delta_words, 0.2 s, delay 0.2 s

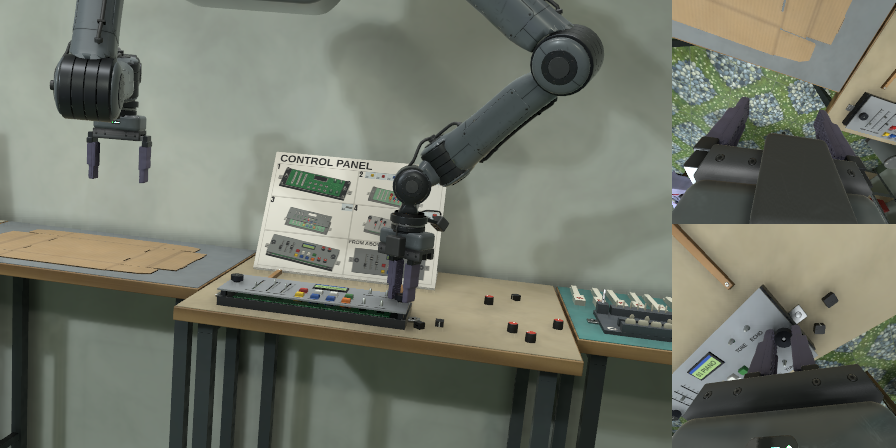R 153 351 1379, 0 100 0, 76 0 -65, 23. L -433 185 1533, 0 100 0, 100 0 -7, 94. Base. Camera 401, 1 16 99, 100 -8 0

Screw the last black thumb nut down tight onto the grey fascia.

R near 1 cw 52 close 23 L right 0 B500500500
